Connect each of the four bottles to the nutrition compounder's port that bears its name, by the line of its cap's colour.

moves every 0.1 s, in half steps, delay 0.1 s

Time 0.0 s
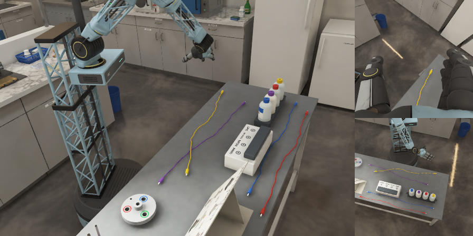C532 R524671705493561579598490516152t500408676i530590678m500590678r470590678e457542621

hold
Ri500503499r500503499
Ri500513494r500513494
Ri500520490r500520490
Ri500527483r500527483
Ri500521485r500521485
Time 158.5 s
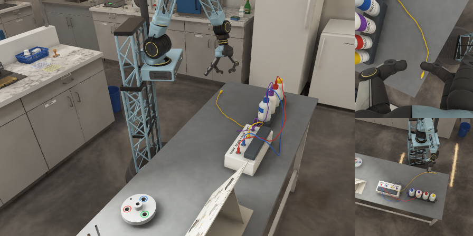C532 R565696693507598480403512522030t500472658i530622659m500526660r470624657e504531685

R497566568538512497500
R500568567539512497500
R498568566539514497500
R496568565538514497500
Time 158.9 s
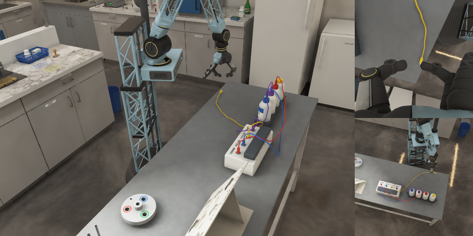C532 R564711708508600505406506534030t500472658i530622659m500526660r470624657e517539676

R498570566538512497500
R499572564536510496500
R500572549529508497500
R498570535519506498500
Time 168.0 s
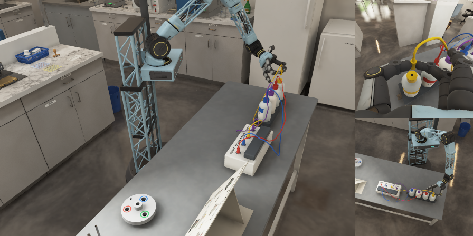C532 R650694680547534418414499450007t500483658i530593677m500513661r470592677e556572735

R500516504
R500520504
R501520503
R499518502
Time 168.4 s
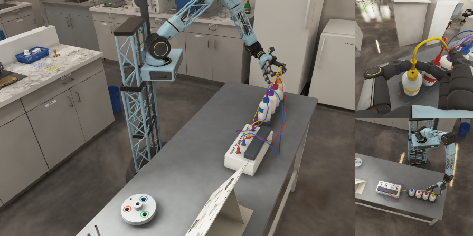C532 R650698681547534418414499450007t500483658i530594677m500513661r470594677e558575736

R498514499
R500512500
R498510499
R500508500
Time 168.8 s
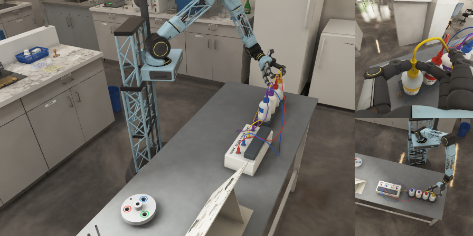C532 R650701681547534418414499450007t500483658i530594677m500513661r470594677e559577737

R500506500t500514492i500501499m500477485r500501499
Rt500516490m500473482
Rt500518488i500500499m500470478
Rt500521486m500466474
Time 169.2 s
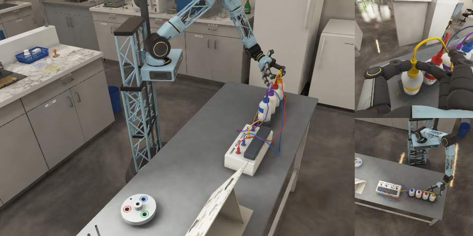C532 R650701681547534418414499450006t500483658i530594676m500513661r470594676e559577737

R500502500499500497500t500523484m500463470
R499502502496500496500
R499504502496500496500
R501508503m500463469
R502510501
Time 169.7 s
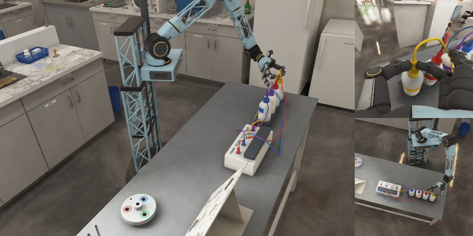C532 R650702681548531418414500450006t500483658i530594676m500513661r470594676e560579738

R502514501
R502516501
R499516502
R499514502
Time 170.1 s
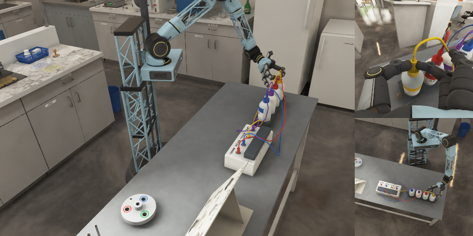C532 R650703681548530418413500450006t500484658i530594676m500513661r470594676e561581739

hold
hold
R497514496
hold
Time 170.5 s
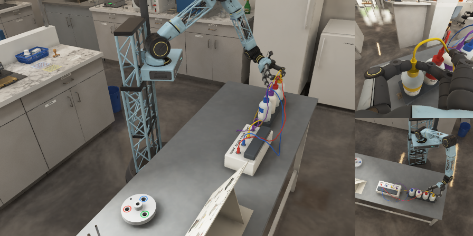C532 R650703681548530418414500450006t500483658i530594676m500513661r470595676e561581739

hold
R496508498
R496504498
R498498499
R498494499
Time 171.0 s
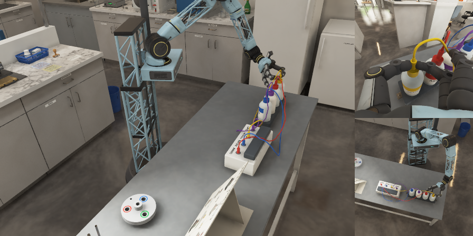C532 R650703681548531418414500450006t500483658i530594676m500513661r470595676e560580738

Ri500500501m500465471r500499501
Rt500522484
Rt500523483m500463469
Ri500499500
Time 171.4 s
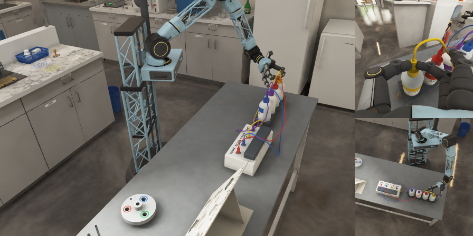C532 R650703681548531418414500450006t500484658i530594677m500513661r470594677e560580738

R499496502
Rt500518488m500470479r500501500
R500500500t500506496i500501500m500488494r500501500
R500502500t500499500m500499500r500499500
Rm500501500r500499500
Rt500499500
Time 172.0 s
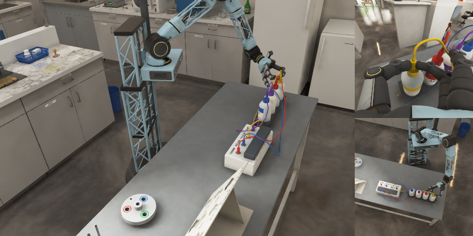C532 R650703681548531418414500450008t500482658i530595677m500514662r470593677e560580738

Rm500501500
Rt500497500m500502500
R499500497t500493500i500510495m500507499r500510495
Rt500490500i500517491m500510498r500517491
Rt500495500i500517490m500506499r500517491
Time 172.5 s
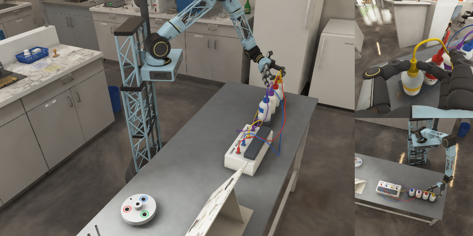C532 R650703681548531418414500450018t500478658i530600674m500519661r470599674e560580738

Rt500499500i500514490m500502500r500516489
R499500502i500511492r500514490
R493498514t500497500i500511491m500503500r500511491
R484494528t500493500m500507500r500507494
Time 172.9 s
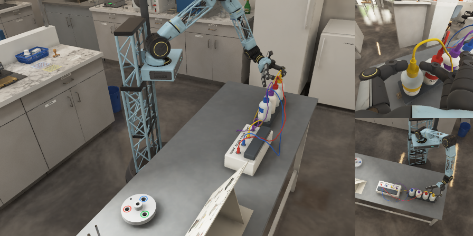C532 R649703681548531418414500450025t500475658i530619662m500523660r470619661e560580739

R473492545t500490501m500510500
R466490559t500489503i500502498m500511503
R457490572t500488509m500511509r500501499
R452486577502500501500t500489512m500512513e468480537
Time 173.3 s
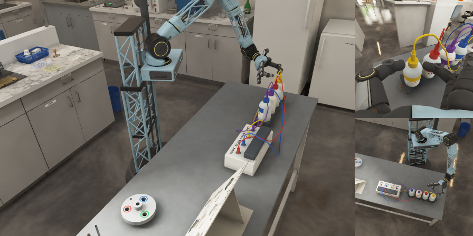C532 R643701692548531418414500449047t500464660i530624657m500534662r470624657e555576744

R450474576508500506500t500490513m500509512
R451460567517502511500
R459450546524502514500
R469446529528500516500
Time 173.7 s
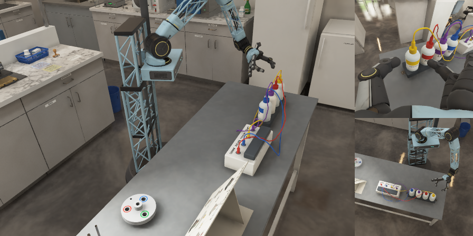C532 R632695708546540421414500449070t500452674i530624657m500546676r470624657e544564744

R476444517531500518500
R478442512531500518500
R479442510531500518500
R479446510530500520500
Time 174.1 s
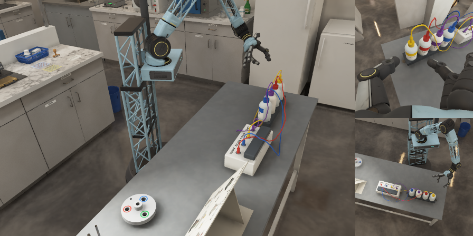C532 R627683713540562432414500449070t500452675i530624657m500545676r470624657e531547730

R480448508530502520500
R484452505528502516500
R487464504521500511500
R492476503514500507500
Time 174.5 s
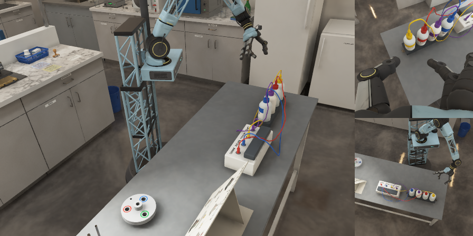C532 R622673715531578446414500450070t500452675i530624657m500545676r470624657e522539718

R497488501508500506500
R501496498
hold
hold
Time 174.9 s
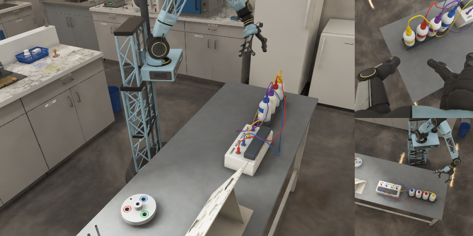C532 R621671715529582450414500450070t500452675i530624657m500545676r470624657e520538716

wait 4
R499500502
hold
R500500500
hold
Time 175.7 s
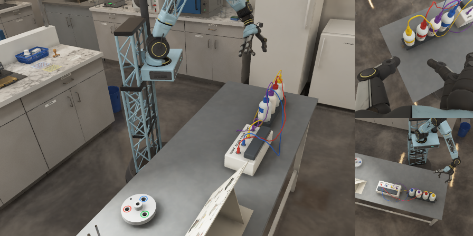C532 R621671716529582450414500450070t500452675i530624657m500545676r470624657e520538716

hold
hold
hold
hold
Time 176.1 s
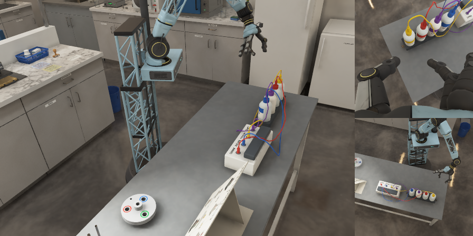C532 R621671716529582450414500450070t500452675i530624657m500545676r470624657e520538716

hold
hold
hold
hold
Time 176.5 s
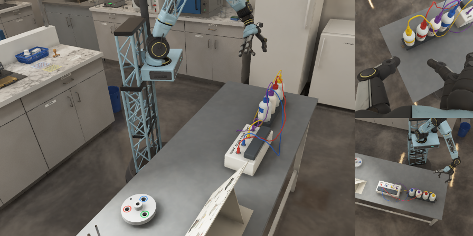C532 R621671716529582450414500450070t500452675i530624657m500545676r470624657e520538716

done
